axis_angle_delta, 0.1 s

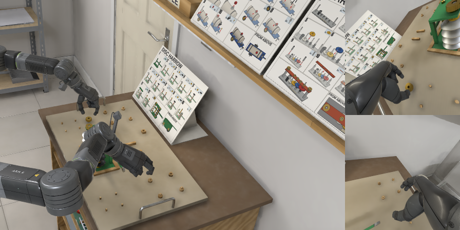R 562 -242 152, 29 29 -91, 71 -71 0, 69, tips 15 5 124, 24 89 125, 6 89 125, -10 41 66, -21 39 60. L 549 250 70, 0 -1 -100, -86 51 0, 23, tips 15 -21 124, 15 -73 125, 6 -43 74, -10 -40 66, -21 -39 59. Base. Camera 64 -1255 1157, 43 70 -56, 88 -46 9

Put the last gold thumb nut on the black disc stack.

right position: 0.0 0.0 0.0; rotation: 0.96 -0.29 0.00 0.1; gripper: 7.0; thumb: 0.0 0.0 0.0; middle: 0.0 0.0 0.0; ring: 0.0 0.0 0.0; little: 0.0 0.0 -0.1
left position: 0.1 0.2 -1.0; rotation: 0.59 0.10 0.80 0.6; gripper: 2.3; thumb: 0.0 0.0 0.0; index: 0.0 0.1 0.0; middle: 0.0 0.0 0.0; ring: 0.0 0.0 0.0; little: 0.0 0.0 0.0
base: 0.0 0.0 0.0
